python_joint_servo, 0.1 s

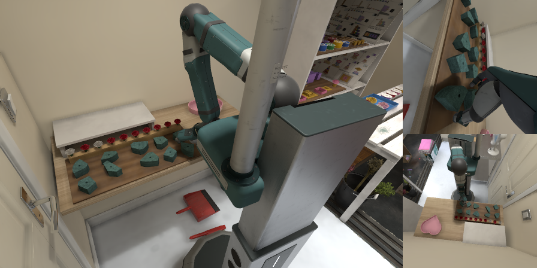R joints -22 62 142 -71 -45, 393 118 68, 43 -29 -86, 56 83 0, 51, tips 16 2 124, 15 92 125, 6 44 74. Torso joints 833. Base. Camera -331 417 734, 70 -36 -61, -41 -91 6
arm.servo_j([-0.376, 1.083, 2.481, -1.241, -0.785])
arm.gripper.move(0.051)
arm.move_thumb(0.016, 0.002, 0.124)
arm.move_index(0.015, 0.092, 0.125)
arm.move_middle(0.006, 0.044, 0.074)
torso.move(0.833)
base.move(0.000, 0.000, 0.000)

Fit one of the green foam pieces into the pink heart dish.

arm.servo_j([-0.394, 1.188, 2.467, -1.433, -0.953])
arm.gripper.move(0.050)
